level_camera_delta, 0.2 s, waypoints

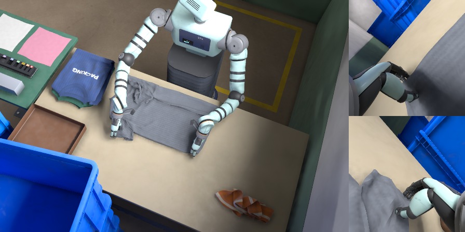R -241 1854 878, 1 100 0, -37 1 -93, 34, tips 13 16 105, 18 62 105, 3 63 105. L 201 1852 774, 0 100 0, 38 0 93, 34, tips 13 -16 105, 18 -62 106, 3 -62 105. Base. Camera 2671, 4 88 47, 100 -5 0

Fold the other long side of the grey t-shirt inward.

R500503500500500500501t500499500i500500500m500500500 L500503500t500500500i500500500m500500500 B500500500
